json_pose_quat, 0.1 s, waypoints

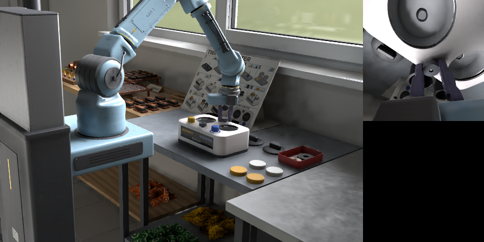R 518 -90 93, 0 1 -100, -82 57 0, 24. Base. Camera -598 -1191 556, 61 74 -29, 78 -63 2
{"arm": {"position": [0.518, -0.090, 0.093], "rotation": [0.004, -0.466, 0.885, 0.002], "gripper": 0.024}, "base": [0.000, 0.000, 0.000]}

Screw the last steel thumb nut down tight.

{"arm": {"position": [0.517, -0.094, 0.093], "rotation": [0.004, -0.261, 0.965, 0.002], "gripper": 0.016}}
